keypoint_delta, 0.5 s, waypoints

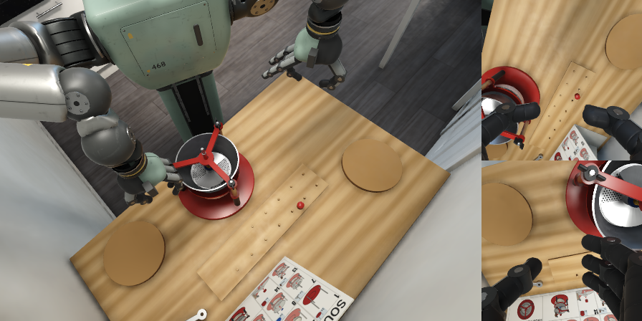R -234 601 215, 0 100 0, 80 0 60, 42, tips 0 -31 145, 23 29 147, 0 29 147, -23 29 147. L 125 520 442, 0 100 0, 92 0 -40, 40, tips 0 29 129, 23 -102 129, 0 -28 130, -23 -102 129. Base. Camera 873, -6 90 43, 100 7 0

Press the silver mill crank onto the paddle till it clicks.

R500500500432500449567501550t500455501i500567488m500545500r500567488 L500500500504500498496500501t500500499i500500501m500499500r500500500 B500500500
